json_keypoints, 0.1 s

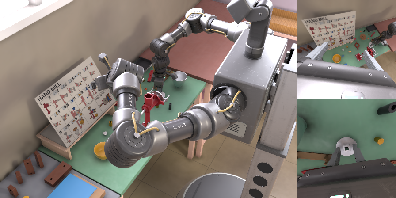R 524 -217 709, 0 0 -100, -30 95 0, 38. L 511 272 1117, 60 -45 -66, -60 -80 0, 110. Base. Camera -105 1089 1908, 36 -67 -65, -88 -47 0
{"right": {"points": [524.4, -216.8, 829.1, 532.8, -244.6, 709.1, 515.5, -189.2, 709.1]}, "left": {"points": [438.8, 326.6, 1195.5, 471.8, 220.3, 1116.5, 550.2, 324.0, 1116.7]}, "base": [0.0, 0.0, 0.000]}

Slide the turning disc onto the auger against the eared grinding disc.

{"right": {"points": [524.3, -216.4, 824.8, 533.2, -244.3, 704.9, 515.9, -188.9, 704.8]}, "left": {"points": [438.6, 326.7, 1195.5, 471.6, 220.4, 1116.6, 550.0, 324.0, 1116.8]}}
